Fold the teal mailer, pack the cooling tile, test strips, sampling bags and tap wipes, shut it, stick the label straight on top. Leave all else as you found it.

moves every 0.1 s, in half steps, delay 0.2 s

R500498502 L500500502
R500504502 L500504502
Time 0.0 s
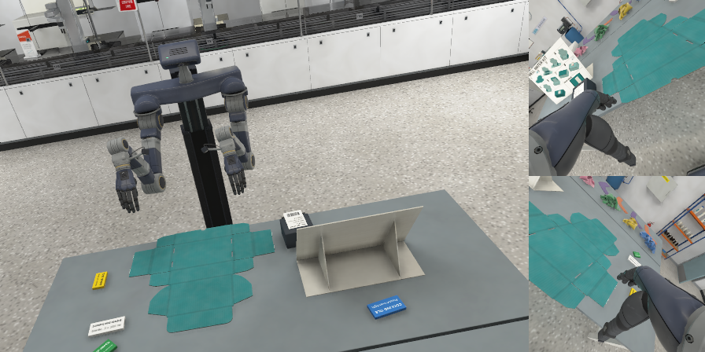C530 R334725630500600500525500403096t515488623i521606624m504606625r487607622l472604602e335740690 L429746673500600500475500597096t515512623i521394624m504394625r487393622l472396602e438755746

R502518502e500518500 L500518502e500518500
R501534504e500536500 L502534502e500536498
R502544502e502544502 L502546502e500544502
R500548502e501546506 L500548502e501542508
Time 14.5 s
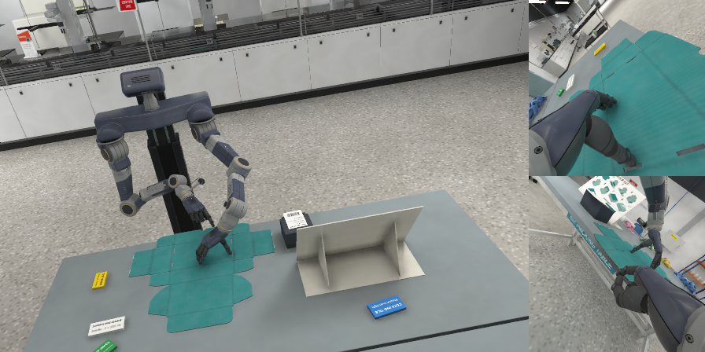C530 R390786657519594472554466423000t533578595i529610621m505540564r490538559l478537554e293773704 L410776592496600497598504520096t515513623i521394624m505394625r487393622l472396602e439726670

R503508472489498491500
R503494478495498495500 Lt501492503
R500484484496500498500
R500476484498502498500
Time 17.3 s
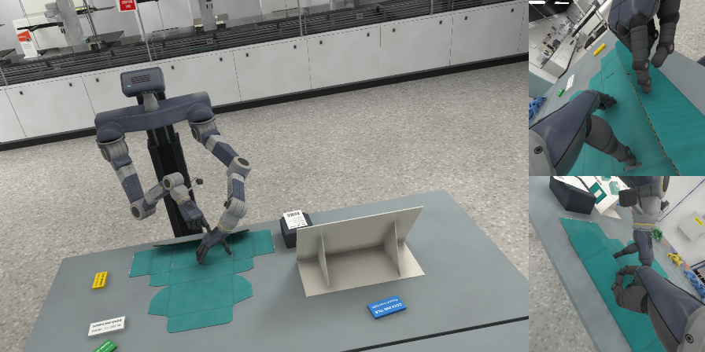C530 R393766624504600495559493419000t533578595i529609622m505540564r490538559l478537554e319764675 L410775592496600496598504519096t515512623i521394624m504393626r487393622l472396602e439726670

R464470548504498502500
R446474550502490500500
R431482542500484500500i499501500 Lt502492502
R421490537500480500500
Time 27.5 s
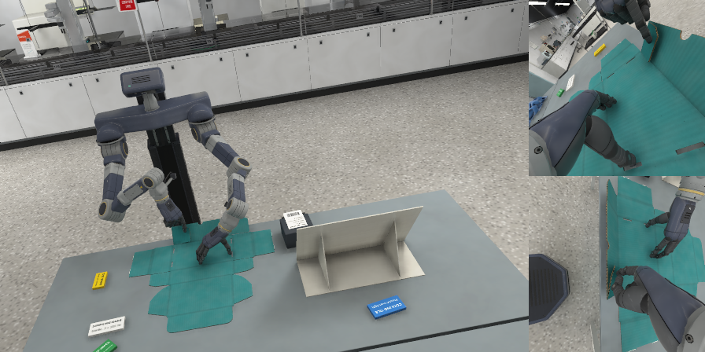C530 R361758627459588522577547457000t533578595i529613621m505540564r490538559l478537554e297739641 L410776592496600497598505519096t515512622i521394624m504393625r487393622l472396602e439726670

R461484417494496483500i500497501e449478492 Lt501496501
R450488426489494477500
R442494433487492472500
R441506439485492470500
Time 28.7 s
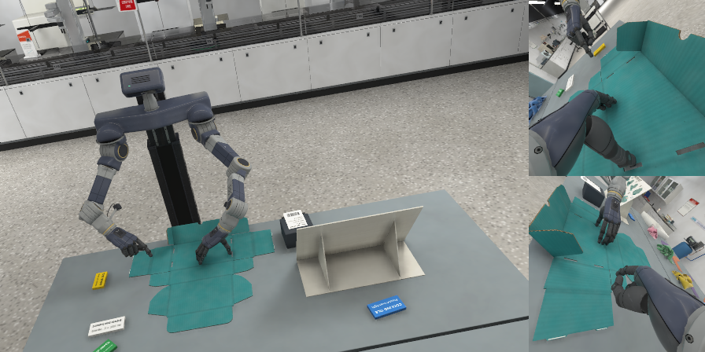C530 R332763584512599495591487462000t533578595i529610621m505540564r490538559l478537554e270748654 L410776592496600497598504519096t515513622i521394624m504394625r487393622l472396602e439726670

R477564439 Lm496499503
R490556463
R506546487
R508536497
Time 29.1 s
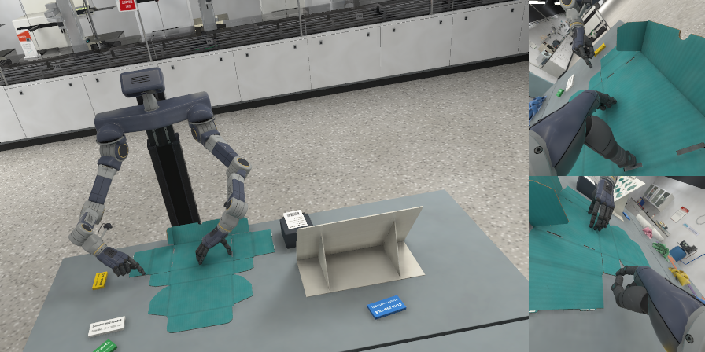C530 R327775572515599494591484463000t533578595i529610621m505540564r490538559l478537554e273747652 L409776592496600497598505519096t515513622i521394624m504394625r487393622l472396602e439726670

R508526499
R512514497
R518508498 Lm496498502
R522508499i500499500
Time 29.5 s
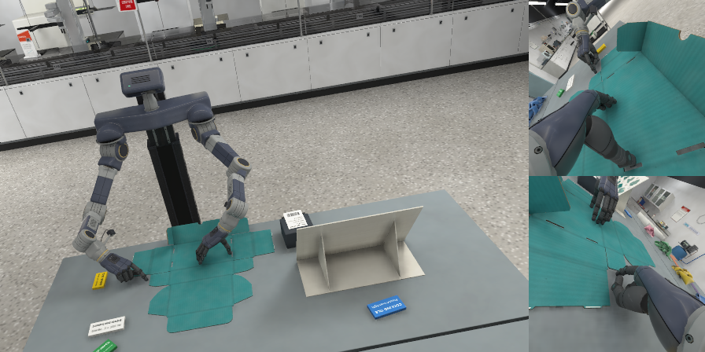C530 R329780573515599493591484463000t533578595i529610621m505540564r490538559l478537554e274749653 L409776592496600497598505519096t515513622i521394624m504394626r487393622l472396602e439726670

R520508498
Ri501503499
R510510497i502504498 Lm496498501
Ri503507498
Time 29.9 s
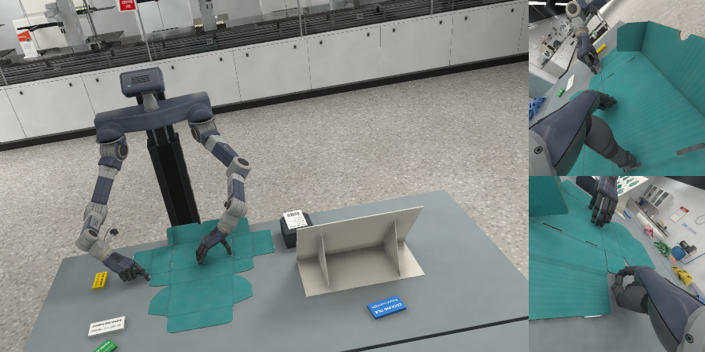C530 R331779573516598493591483462000t533578595i527604623m505540564r490538559l478537554e275749653 L409776592496600496598505519096t515513622i521394624m504394626r487393622l472396602e439726670

Ri503508497
Ri503509497
Ri504510497 Lm497497502
Ri504511496
Ri504512496
Ri504511496
Ri504512495
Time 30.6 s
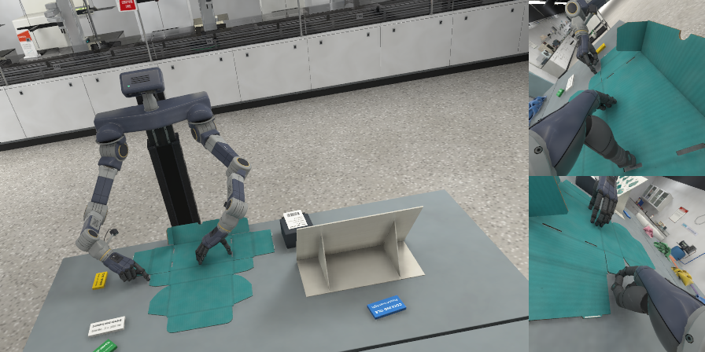C530 R331779573516598493591483462000t533578595i528605623m505540564r490538559l478537554e275749653 L409776592496600497598504519096t515513622i521394624m504394625r487393622l472396602e439726670

Ri504511495
Ri504512495
Ri505514494
hold
R512510499i505514494
R512510501499498494500i505515494 Lt502495501
R514508504494498483500
R516504502492498479500i506516493 Lm497496502
R518502502492498481500
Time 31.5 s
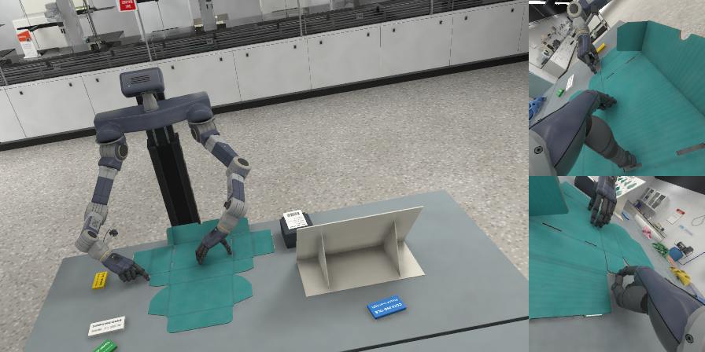C530 R331780573522597490589476462000t533578595i527605623m505540564r490538559l478537554e275752656 L409776592496600497598504519096t515513622i521394624m504394625r487393622l472396602e439726670

R520492502495498487500 Lm496496502
R524482501i507517492
R530474502i507518492
R538470502i508519491
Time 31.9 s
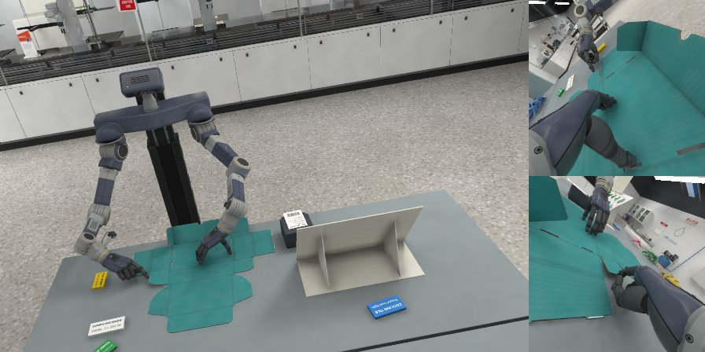C530 R332777573532594486586465463000t533578595i527605623m505540564r490538559l478537554e275754659 L409776592496600497598505519096t515513622i521394624m504394625r487393622l472396602e439726670

R554470502
R572476502503496506500i507517490
R581484499508496517500i504507495
R583484498511498525500e525454447
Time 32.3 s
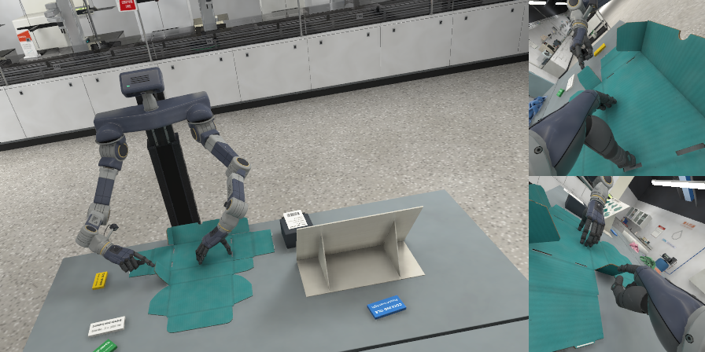C530 R342768574533594486586465464000t533578595i534626613m505540564r490538559l478537554e277752656 L410776592496600496598505519096t515513622i521394624m504393625r487393622l472396602e439726670

R579492499512500532500i500498501
R570506500512500532500i500496502
R560522501511500527500i499495503
R548532500509500523500i498494504
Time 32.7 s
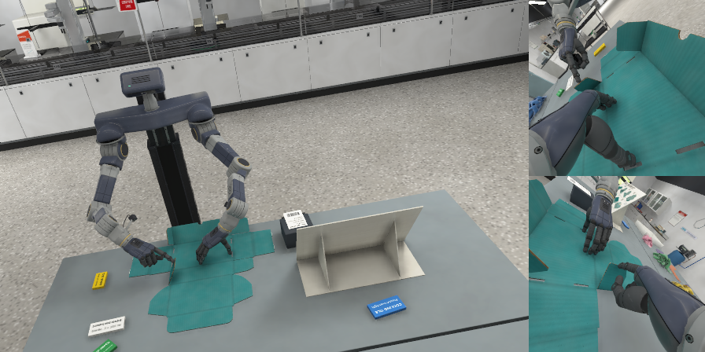C530 R358767575512599495592487462000t533578595i535626613m505540564r490538559l478537554e285742644 L410776592496600497598505519096t515512622i521394624m504393625r487393622l472396602e439726670

R534538498506500515500i498493504
R521542496i497493504 Lm496498502
R508530497i497493504
R498512496i496493503
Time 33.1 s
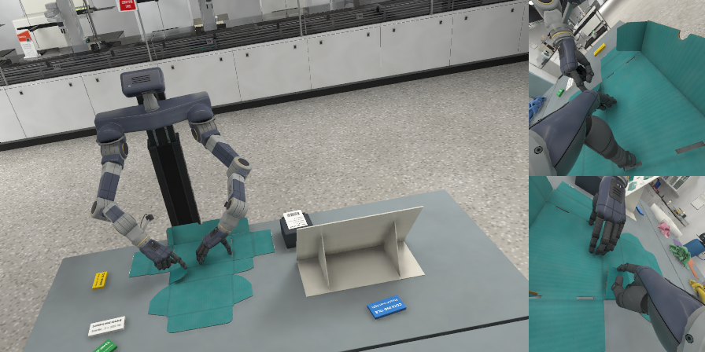C530 R366774576500600500592500462000t533578595i533619617m505540564r490538559l478537554e293738641 L410776592496600497598505519096t516512622i521394624m504393625r487393622l472396602e439726670

R485476494i497493503
R469442492i497493503
R454430495i498494502
R442438499i500498501e458482495 Lm496498502
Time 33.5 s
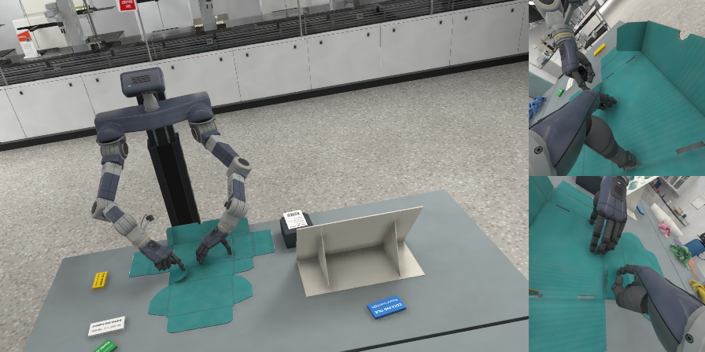C530 R363768576500600499592499462000t533578595i529611621m505540564r490538559l478537554e291737640 L410776592496600497598505519096t516512622i521394624m504393625r487393622l472396602e439726670

R431450502i501501500
R425464505502498500500
R418488512500494496500 Lm496499502
R416512516499488490500
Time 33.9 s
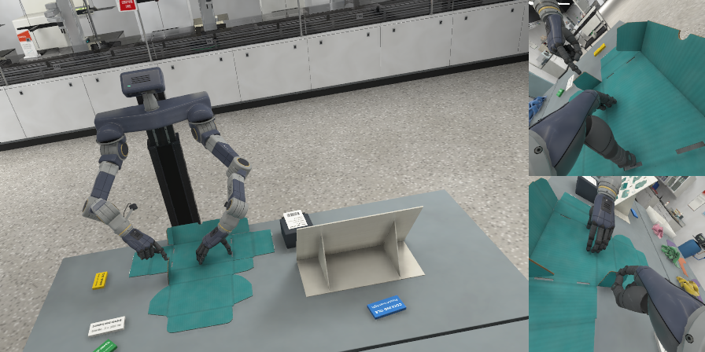C530 R348756577501600499593499462000t533578595i529610621m505540564r490538559l478537554e281735641 L410776592496600497598505519096t516512622i521394624m504393625r487393622l472396602e439726670

R413526518497486488500
R413530518497486490500
R415532520497486490500e458530545
R417534520499486490500e461524544
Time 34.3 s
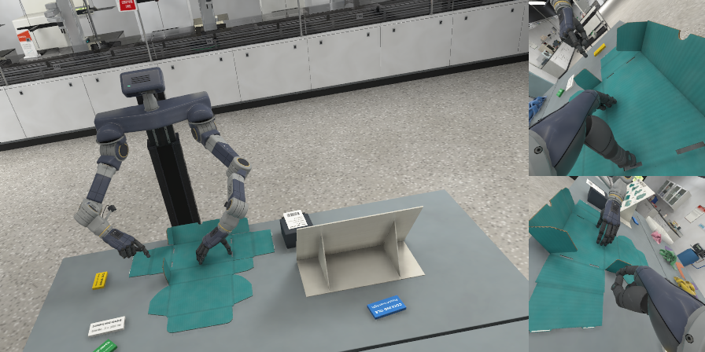C530 R329759582509600497595491471000t533578595i529610621m505540564r490538559l478537554e270744650 L410776592496600497598505519096t516512622i521394624m504393625r487393622l472396602e439726670

R421538525501490492500
R426544530500496496500
R430548532 Lm496499501
R434550532
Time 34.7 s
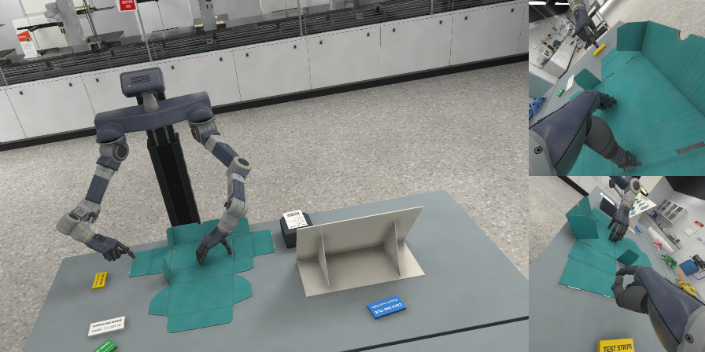C530 R311767589516599496596484479000t533578595i529610621m505540564r490538559l478537554e263750661 L410776592496600497598505519096t516512622i521394624m504393625r487393622l472396602e439726670

R461550522
R493546507 Lm496499502
R506538497
R509530495
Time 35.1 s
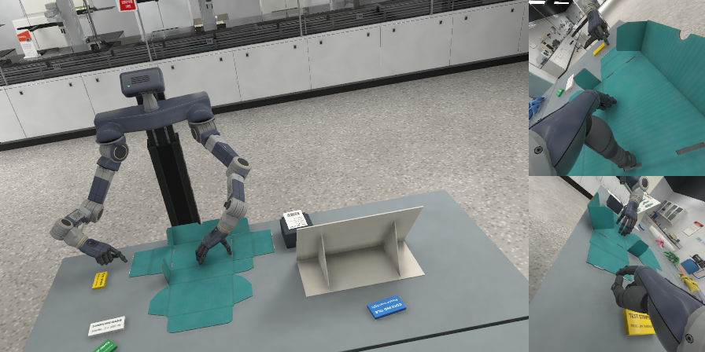C530 R302777595516599496596484479000t533578595i529610621m505540564r490538559l478537554e263756670 L410776592496600497598504519096t515513622i521394624m504393624r487393622l472396602e439726670

R513518495
R517508496
R522508499 Lm496499503
R524508499
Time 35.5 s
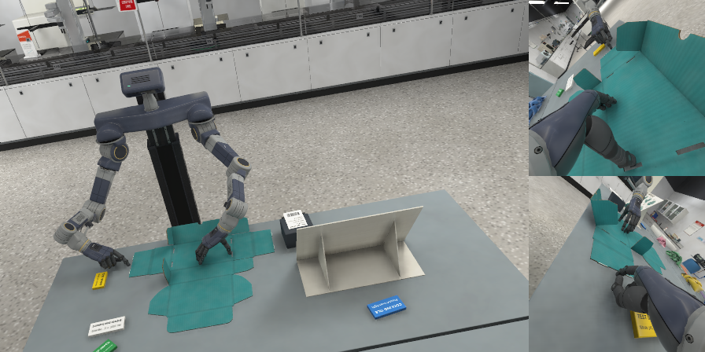C530 R304780595516599496596484478000t533578595i529609622m505540564r490538559l478537554e264757670 L410776592496600497598504519096t515513622i521394624m504393624r487393622l472396602e439726670

R517508496
R512510497i501505498
R510510497502498502500i502506498
Lm497498502
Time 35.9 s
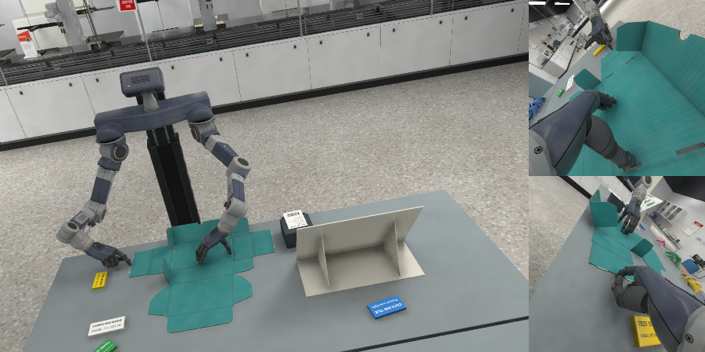C530 R306779596517598496596483478000t533578595i527604623m505540564r490538559l478537554e265757671 L409776592496600496598505519096t515513622i521394624m504394625r487393622l472396602e439726670

Ri503509497 Lt503495501
hold
Ri503509497
Ri503510496
Ri504511496
R510508499500498496500
R510508501499500488500i504512495
R510508503496500479500i504513495
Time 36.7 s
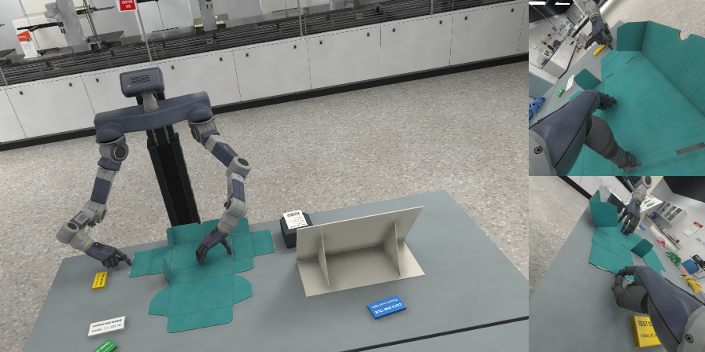C530 R306779595519598495596481478000t533578595i527605623m505540564r490538559l478537554e265758671 L409776592496600496598505519096t515513622i521394624m504394625r487393622l472396602e439726670

R512508501495498473500
R514504500496498479500i505514494
R516496500497498488500i506515494
R518488500
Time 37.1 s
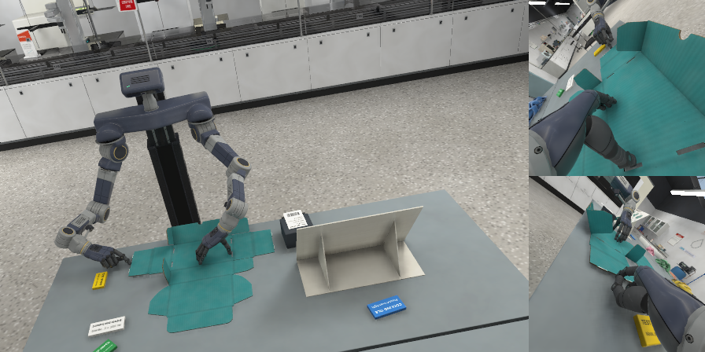C530 R307780596534594491591465478000t533578595i527604623m505540564r490538559l478537554e267761675 L409776592496600497598505519096t516513622i521394624m504394625r487393622l472396602e439726670

R520482500i507517493
R526476501502496500500e493494493 Lt502495501
R530472500i506515492
R531470496i502508495
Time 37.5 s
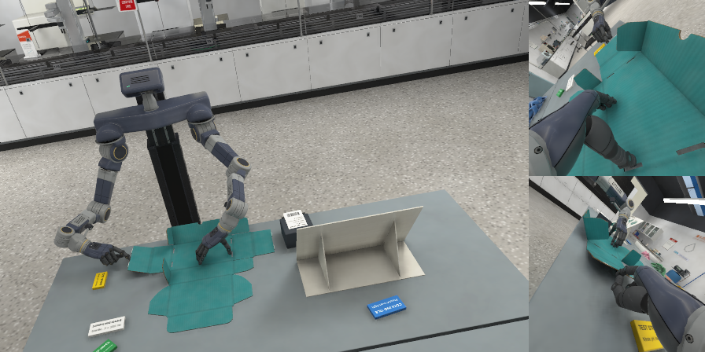C530 R310775596537592491590462480000t533578595i532617618m505540564r490538559l478537554e267760674 L410776592496600497598505519096t516513622i521394624m504393625r487393622l472396602e439726670

R541468497i501503498
R561450499503500510500i499499501
R581430500506500521500
R589430500505500523500i498499501
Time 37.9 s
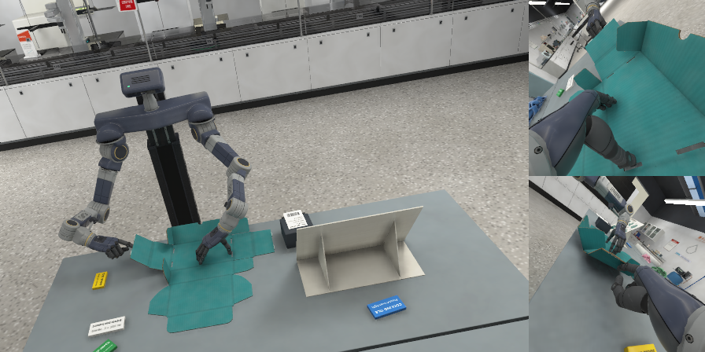C530 R319766597534594492592465480000t533578595i534621616m505540564r490538559l478537554e267759670 L410776592496600497598505519096t516513622i521394624m504393625r487393622l472396602e439726670

R586444504504500519500i498500500
R578462503503500510500i498501500
R566476502i498500500e516480468 Lm496499503
R540490499i498498501
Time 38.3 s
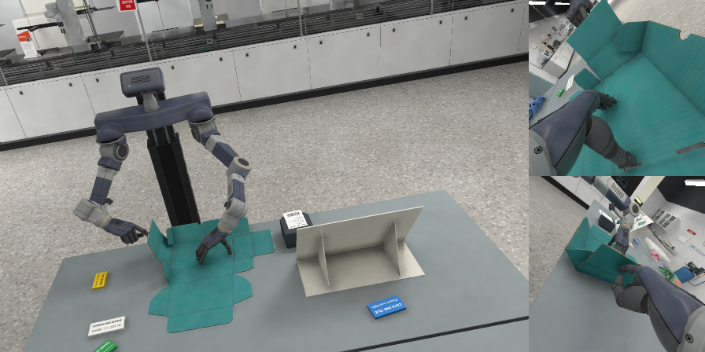C530 R337753599520598495596479479000t533578595i531618618m505540564r490538559l478537554e270751658 L410776592496600497598505519096t516513622i521394624m504393625r487393622l472396602e439726670

R513496495i498496502
R485480492i499497501
R467458490i499497501
R467444492i500497501 Lm496499502
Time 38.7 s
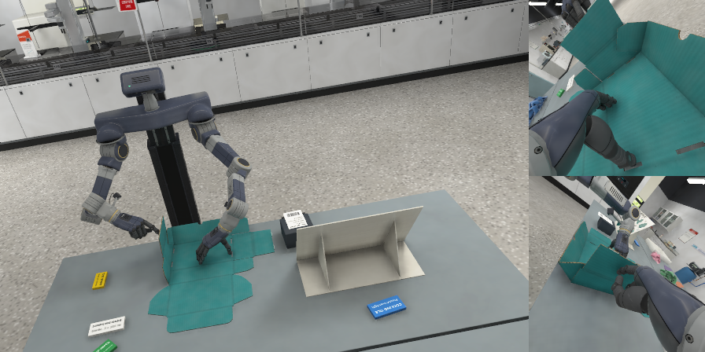C530 R341749599520598495595479479000t533578595i529613620m505540564r490538559l478537554e270748655 L410776592495600496598505519096t516512622i521394624m504393626r487393622l472396602e439726670

R477440493i500496501
R489460493 Lm496499501
Ri500499500
R501502494i500501500
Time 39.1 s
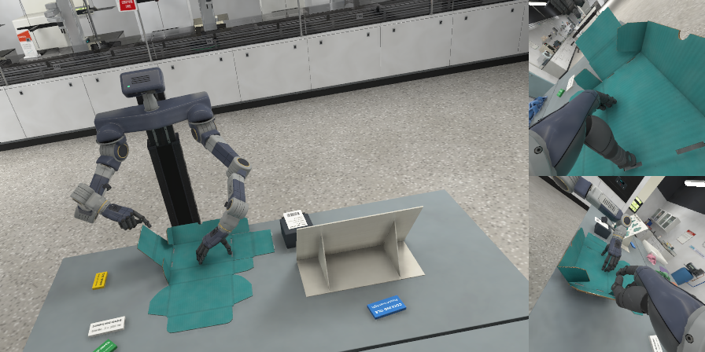C530 R336737598521598495595479479000t533578595i528608622m505540564r490538559l478537554e268743651 L410776592495600496598505519096t516513622i521394624m504393626r487393622l472396602e439726670

hold
Lm495499502
hold
hold
hold
Lm496500502
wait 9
Lm496500503
hold
hold
hold
Lm496501502
hold
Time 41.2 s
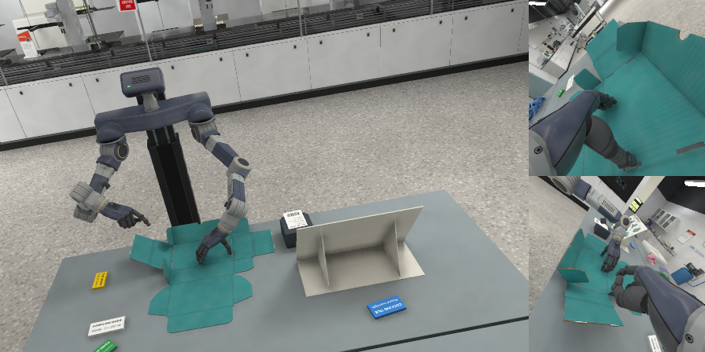C530 R336736598521598495595479479000t533578595i528610621m505540564r490538559l478537554e268742650 L410776592496600497598505519096t516513622i521394624m504393625r487393622l472396602e439726670

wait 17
Lm497501502
hold
hold
hold
hold
hold
Lm496501503
hold
hold
hold
hold
hold
Lm497502503
hold
hold
hold
L498542504
L496532504m496502503
L488532503t502496501
L477532503507494491500
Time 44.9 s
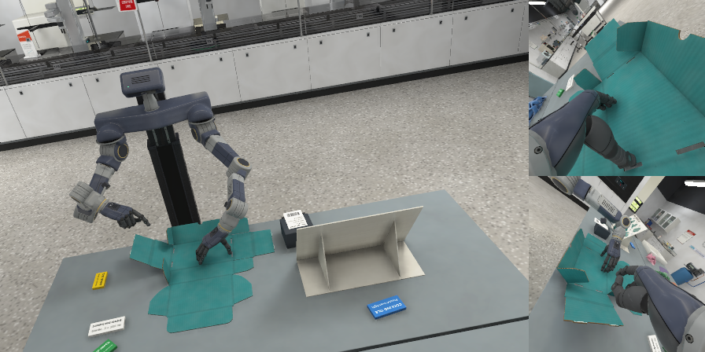C530 R336737598521598495595479479000t533578595i528610621m505540564r490538559l478537554e268742650 L410776592496600497598505519096t516512622i521394624m504393626r487393622l472396602e439726670

L461532503507490491500e496508504
L449532504507488493500
L437532507507486491500m499502501
L429532506505486491500
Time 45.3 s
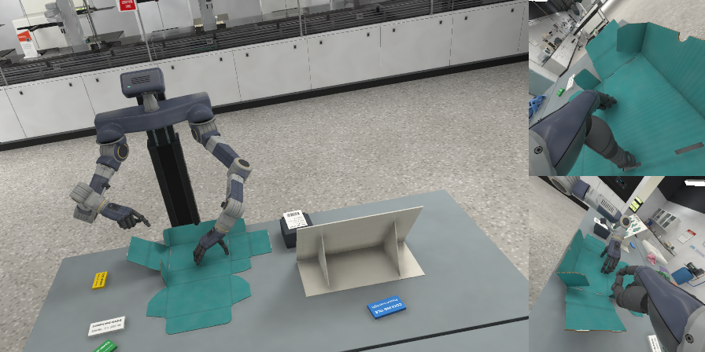C530 R336737598520598495595479479000t533578595i528610621m505540564r490538559l478537554e268742650 L404775592496600498597505523096t514512622i521394624m502393626r487393622l472396602e439727671

L429532508505486493500m500502501
L431532508507486493500t504496501m501502502
L441530509507488493500
L453530509507492493500t505496501m502502502
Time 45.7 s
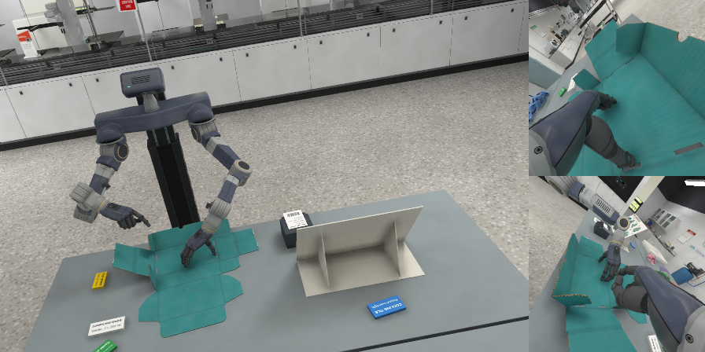C530 R336737598520598495595479479000t533578595i528610621m505540564r490538559l478537554e268742650 L391776592497600497594504534096t514512622i521394624m501393625r487393622l472396602e438731672

L467532508507494493500
L477532507m502503501
hold
L491530509m502503502
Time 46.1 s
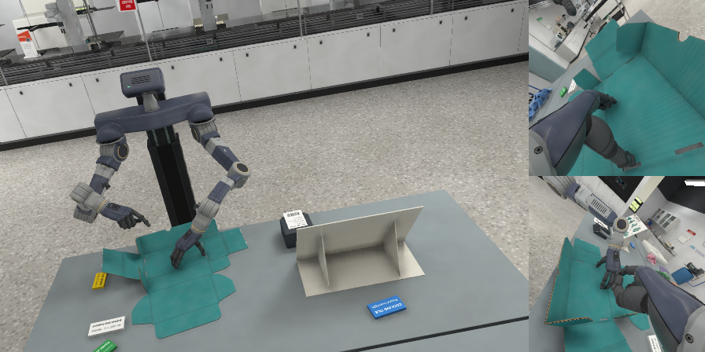C530 R336737598520598495595479479000t533578595i528610621m505540564r490538559l478537554e268742650 L383776592497600497592504539096t514512622i521394624m503393625r487393622l472396602e436732672

L493530509507500495500
hold
Lm502503502
hold
